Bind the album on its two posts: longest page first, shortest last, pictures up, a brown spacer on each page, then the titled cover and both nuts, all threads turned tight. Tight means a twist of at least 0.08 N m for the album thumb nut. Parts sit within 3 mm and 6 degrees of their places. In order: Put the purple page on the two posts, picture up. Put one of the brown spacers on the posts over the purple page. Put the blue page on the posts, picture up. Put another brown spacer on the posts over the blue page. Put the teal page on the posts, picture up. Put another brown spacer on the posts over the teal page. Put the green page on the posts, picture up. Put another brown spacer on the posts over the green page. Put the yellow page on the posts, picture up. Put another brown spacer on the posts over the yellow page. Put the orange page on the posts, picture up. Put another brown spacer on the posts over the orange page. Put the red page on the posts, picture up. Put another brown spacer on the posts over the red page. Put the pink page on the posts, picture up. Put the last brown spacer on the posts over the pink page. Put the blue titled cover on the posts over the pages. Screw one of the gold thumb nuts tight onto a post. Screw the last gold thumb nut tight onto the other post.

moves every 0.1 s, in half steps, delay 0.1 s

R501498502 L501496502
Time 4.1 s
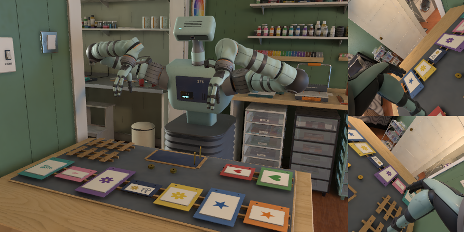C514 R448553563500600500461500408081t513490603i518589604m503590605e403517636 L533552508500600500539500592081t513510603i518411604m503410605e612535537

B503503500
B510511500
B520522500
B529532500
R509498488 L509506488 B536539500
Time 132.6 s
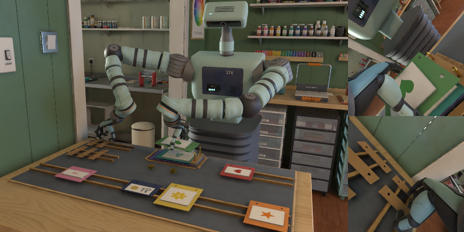C514 R422612583497600502407496538025t514513590i513566592m505536562e428517623 L503602546492600506462503408081t513520597i518400598m503400600e567556524

hold
Lt500499500m500503501
L506498498499502498500
L510498497499500496500
L518500494497500492500
L521500491496500491500
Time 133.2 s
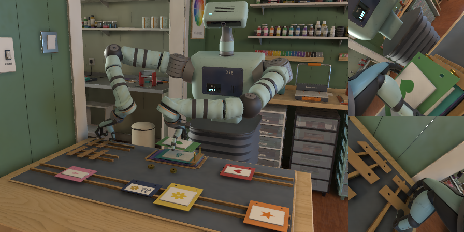C514 R422612583497600502407496538025t514513590i513566592m505536562e428517623 L505603545496600505462503408081t513520597i518400598m503400600e567556524

L520498493500500493500
L514500495499500496500
L509502498
L504504502499500498500
L501506502
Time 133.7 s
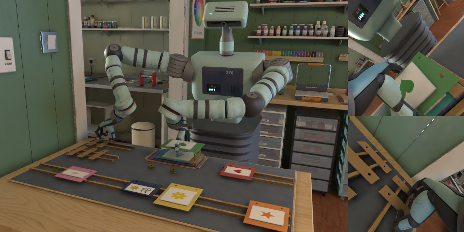C514 R422612583497600502407496538025t514513590i513566592m505536562e428517623 L508604543500600504462503408081t513520597i518400598m503400600e568556523

L503508500t498500500m501503501
L504508502
L502508503
L501506502
L503502500
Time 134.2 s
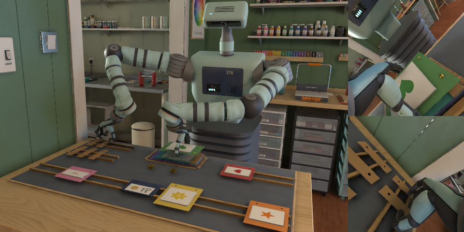C514 R422612583497600502407496538025t514513590i513566592m505536562e428517623 L508607543500600504462504408081t512521597i518400598m504400600e568557524

L503500500
hold
L503498500t501499501m499503501
L504498502
hold
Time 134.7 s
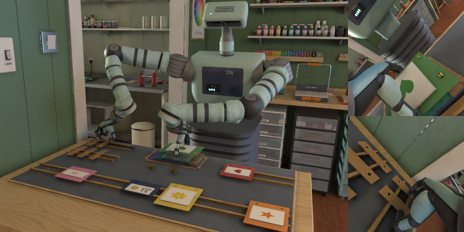C514 R422612583497600502407496538025t514513590i513566592m505536562e428517623 L508607543500600504462504408081t513521597i518400598m504401600e568558524

L503498500
L503500500
L503502500
L503502500
hold
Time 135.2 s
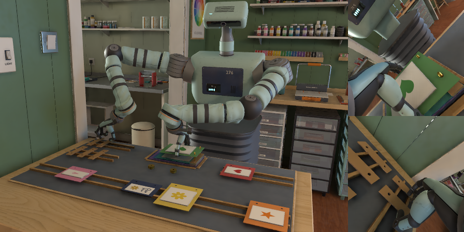C514 R422612583497600502407496538025t514513590i513566592m505536562e428517623 L508608543500600504462504408081t513521597i518400598m503401600e568558525

hold
hold
R503500500i500499500 L504504502501500502500
R503506500t500502500i501497499m500500499 L504514502500500503500
R503514500i500498500m500500501 L501516502500500503500t499499500
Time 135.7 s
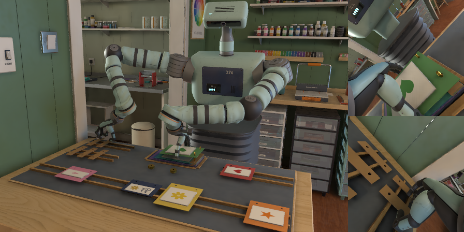C514 R422613583497600502407496538025t514513590i513565591m505536562e428517623 L508610543500600504462504408081t513521597i518400598m503401600e568559525

R503518500t500501500m500501500 L501514502
R503516500t500502500i500498500m500500498 L504508502500500503500
R502512503t500499500i500499500m499500500
Rt500501500i500497500m500500499
Ri500501500m500500501
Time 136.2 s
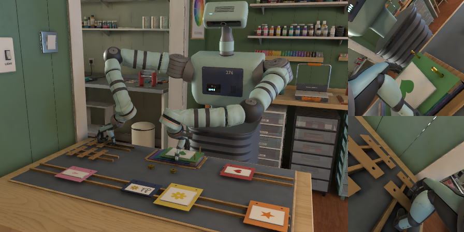C514 R422618583497600502407496538022t513515590i514562591m505537562e428520620 L508613543498600504462503408081t513521597i518400598m503401600e569561525

R503496500i500501500
hold
Rt500502500i500497500 Lm501502500
Rt501505500i501495500 Li500501500m500501500
L501496502t500501500i500499500m500499500
Ri501495500 Lt499502499i500499499m500499499
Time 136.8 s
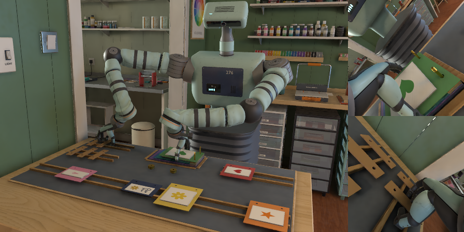C514 R422618583497600502407496538017t514519590i514559591m505537562e428520620 L508613543498600504462503408081t513521597i518400598m504400600e569561525

Rt500502500i500495500 Lt498503498i500498498m500498498
Rt500502500 Lt498503498i500498498m500498498
Rt500499500i499500500 Lt501503498i500496497m500496497
Rt500500499i500498499m500500499
Rt500502499i501497499m500500497 Li500499499
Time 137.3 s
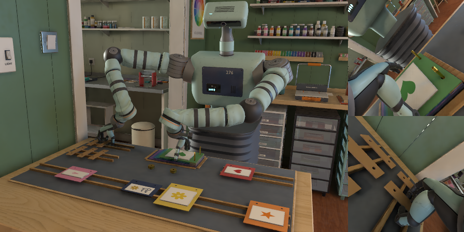C514 R422617583497600502407496538013t514520590i514556592m505537562e428520620 L508613543498600504462503408081t512525595i518396595m503396596e568561526

hold
Rt500504499i500496499m500500497 L503494500
Rm500500497 L503486500
Ri500495498 L503476500
Rm500500497 L503462498500496500500
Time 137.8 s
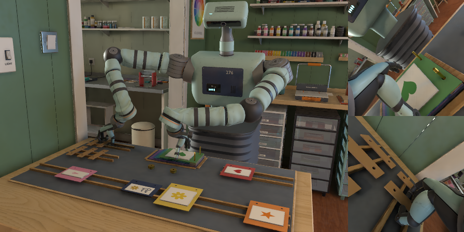C514 R422618583497600502407496538011t514522590i514555592m505537557e428520620 L508610543498600504462503408081t513526594i518396595m503395596e569560525

R501494502i501495498 L503450490500492500500
R503484500 L502450476501482502500
R507472500 L500456464501474502500
R518454494 L501464459501468502500
R533440487 L502470453501462502500
